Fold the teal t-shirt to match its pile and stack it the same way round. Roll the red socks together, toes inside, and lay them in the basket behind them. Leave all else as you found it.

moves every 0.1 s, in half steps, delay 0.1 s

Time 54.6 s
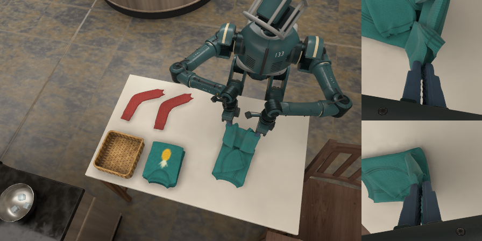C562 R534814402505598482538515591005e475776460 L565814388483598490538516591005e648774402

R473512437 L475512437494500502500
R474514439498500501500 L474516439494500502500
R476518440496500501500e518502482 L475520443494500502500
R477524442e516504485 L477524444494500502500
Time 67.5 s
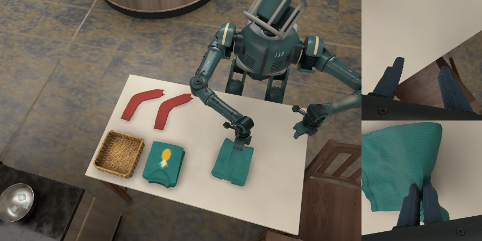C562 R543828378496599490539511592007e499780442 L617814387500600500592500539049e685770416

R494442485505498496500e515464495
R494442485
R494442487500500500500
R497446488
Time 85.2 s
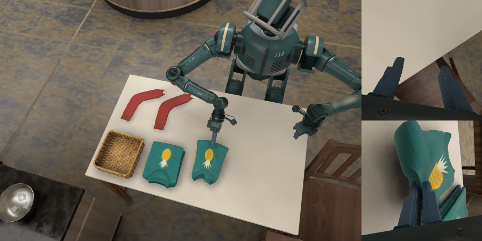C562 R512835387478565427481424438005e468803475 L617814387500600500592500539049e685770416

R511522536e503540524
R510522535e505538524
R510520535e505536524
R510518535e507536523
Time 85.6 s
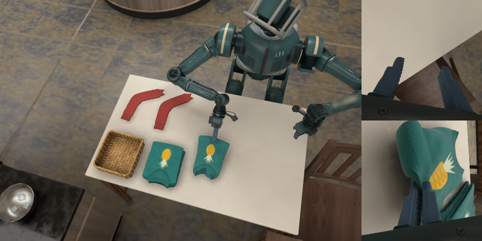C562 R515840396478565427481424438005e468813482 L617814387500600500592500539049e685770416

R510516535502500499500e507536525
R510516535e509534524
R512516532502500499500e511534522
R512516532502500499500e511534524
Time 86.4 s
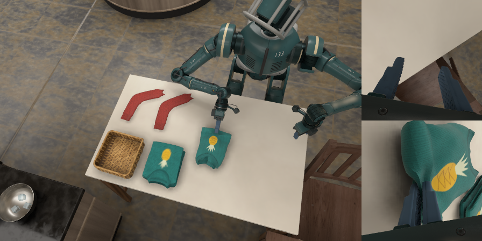C562 R519846409479567429481426436005e472825491 L617814387500600500592500539049e685770416

R507508525504500499500e511518516
R507506523504500499500e508514512
R507504523504500499500e510514512
R506504521506500498500e510516512
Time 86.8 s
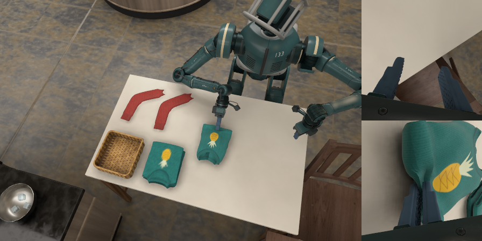C562 R521848415479569431480427434005e474830495 L617814387500600500592500539049e685770416

R506506521e510514512
R504504513e507508508
R502502506502500499500
R500500500
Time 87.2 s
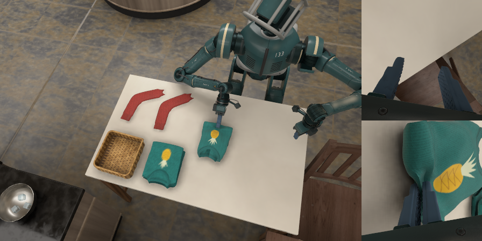C562 R522848418480571432480429432005e476832498 L617814387500600500592500539049e685770416

hold
R500500500500500500531
R499498498
R498494494500502500500
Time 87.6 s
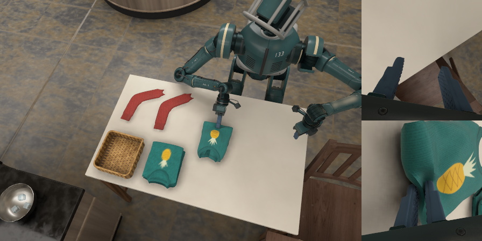C562 R522848418480571433480430432016e476832498 L617814387500600500592500539049e685770416

R498490492
R498490494502500499500
R500490500508500498500
R502490508513500496500
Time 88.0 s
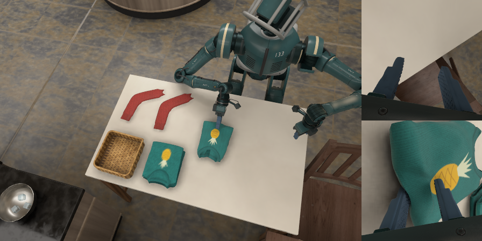C562 R522846417480572434479431431036e476832496 L617814387500600500592500539049e685770416

R505486515517500495500
R506482521521500494500
R506480521525500493500
R506476519527500492500
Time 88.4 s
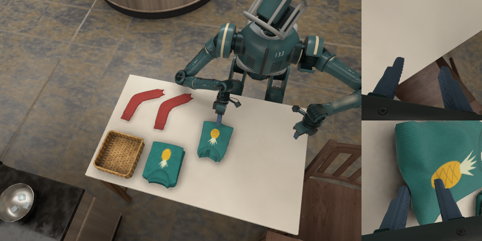C562 R523843420483581444476442423036e477832491 L617814387500600500592500539049e685770416

R505470515527500492500e509486453
R503464512527500492500e491456448
R500468506522490498500e467430460
R495480504516476506500e459426481
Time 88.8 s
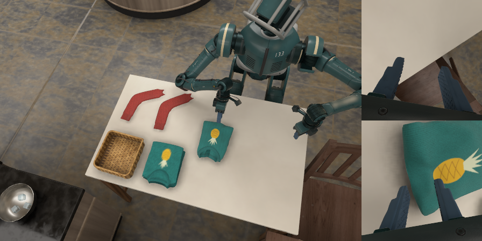C562 R524836423488591460474459413036e478827482 L617814387500600500592500539049e685770416

R492490502511468509500e459432495
R494494500509464510500e465436500
R494492500509464510500e468438503
R494490500509464510500e476446503
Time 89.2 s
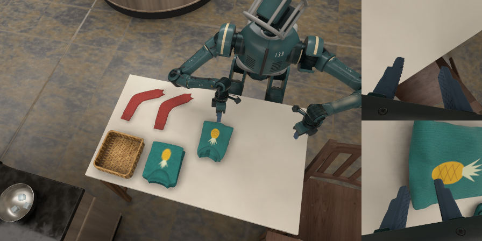C562 R522834424491594466498466406036e469813479 L617814387500600500592500539049e685770416

R492492500509464510500e483464505
R491494498509462508500
R492492500507462508500
R494492500507464508500
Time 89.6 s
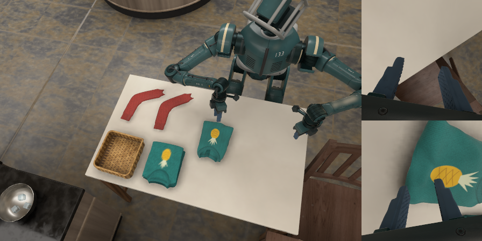C562 R520832424493595470529473408036e465803480 L617814387500600500592500539049e685770416

R494492500507464508500
R493494498509464508500
R491494498507464508500
R492494500506462507500
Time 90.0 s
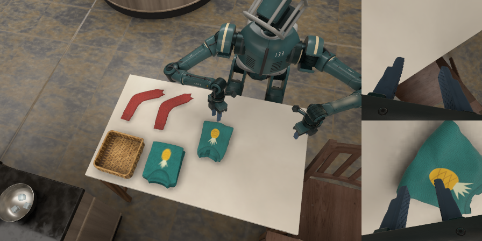C562 R519831423495596473551479416036e465802481 L617814387500600500592500539049e685770416

R492494500506462507500
R494494500506464507500
R494494500506464507500
R491496498506462507500
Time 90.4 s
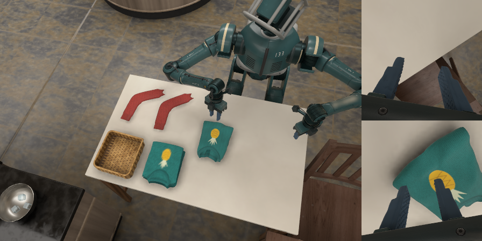C562 R517829423498597477575487435036e464799481 L617814387500600500592500539049e685770416

R492496500504462507500
R494496500502462506500
R494496500500464506500
R491496498500464506500
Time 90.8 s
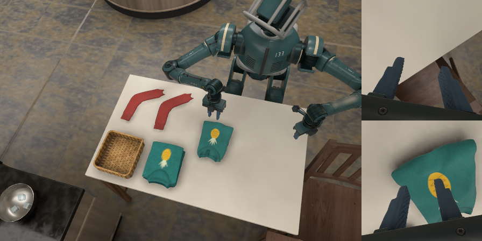C562 R516829423499598479589491456036e463799482 L617814387500600500592500539049e685770416

R493498498500462508500
R494498500498462509500
R494500500498462507500
R492500500500464506500
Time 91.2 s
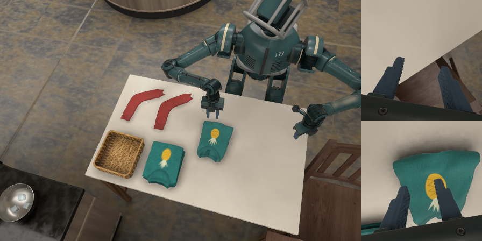C562 R514828423500598478598496482036e462798483 L617814387500600500592500539049e685770416

R492500500500464506500
R494500500498464507500
R494500500498462507500
R492502500500462508500
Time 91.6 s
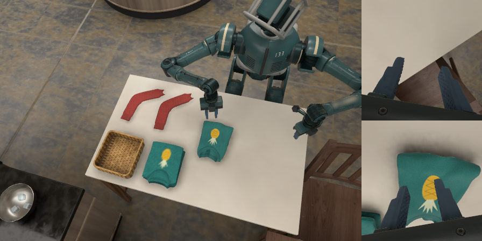C562 R513828423501597477600501509036e461797486 L617814387500600500592500539049e685770416

R491502498500462508500e494490508
R493502498498464507500
R494502500498464507500
R492504500498462507500
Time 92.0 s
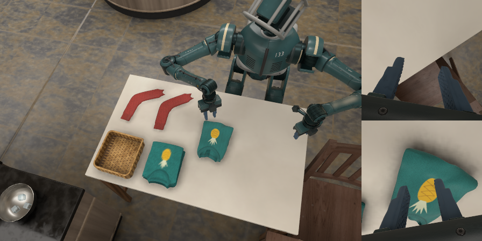C562 R511829423503597477592507539036e460795488 L617814387500600500592500539049e685770416

R492504500498462509500
R494504500498464509500
R494504500498464507500
R491504498498462507500
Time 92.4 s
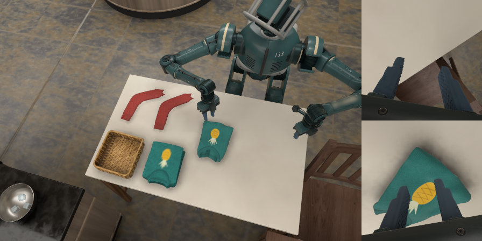C562 R510829423503597477579512560036e460795489 L617814387500600500592500539049e685770416

R491506498498462507500
R494506500498464507500
R494506500498464509500
R494506500498462509500
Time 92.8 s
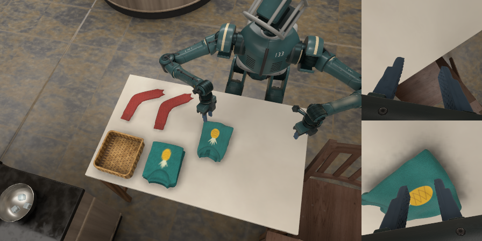C562 R508831423505597477559516579036e459795491 L617814387500600500592500539049e685770416

R492508500498464507500
R492508500498464507500
R494506500498472507500
hold
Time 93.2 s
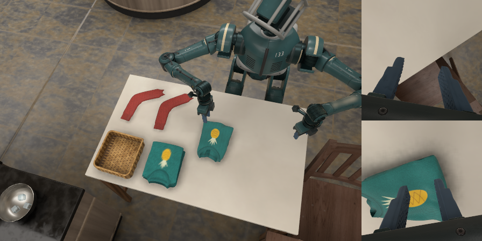C562 R506832423505597477533520592036e458795493 L617814387500600500592500539049e685770416

hold
hold
R502500499
B499499500
R504500499 B500498500
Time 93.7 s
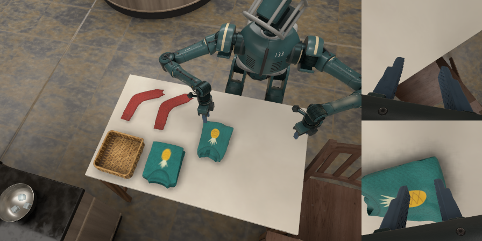C562 R506832423505597477532520592036e458795493 L617814387500600500592500539049e685770416

R506498498 B500497500
R508500498 B500496500
R510500497 B500496500
R510500499 B500495500
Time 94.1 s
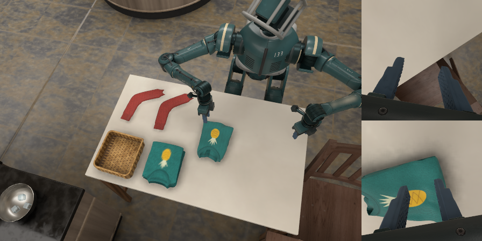C562 R506832423505597477532520592036e457795492 L615814387500600500592500539049e684770416

R512500497 B500494500
R515500495 B501492500
R515500495 B501492500
R517500495 B501491500
